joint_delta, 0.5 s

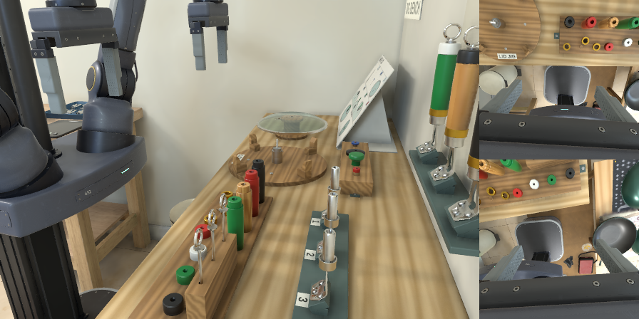R joints 3 3 13 98 -20 83 14, 372 -231 316, 1 0 -100, 0 -100 0, 110. L joints -29 20 -2 85 -18 86 30, 419 115 327, 1 0 -100, 0 -100 0, 110. Torso joints 506. Base. Camera 772 -664 421, -33 87 -37, 94 34 -3

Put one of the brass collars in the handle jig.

R482505514504493504534500 L517482494517504489479500 B580428542
